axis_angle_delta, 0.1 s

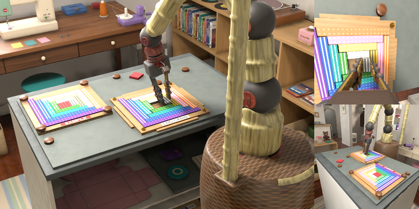R 511 -22 51, -2 -19 -98, -20 -96 19, 24. Base. Camera -697 990 920, 68 -54 -50, -64 -77 -3

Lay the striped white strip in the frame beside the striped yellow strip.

position: -0.2 -0.2 -0.6; rotation: -0.47 0.85 -0.25 1.0; gripper: 1.8
base: 0.0 0.0 0.0
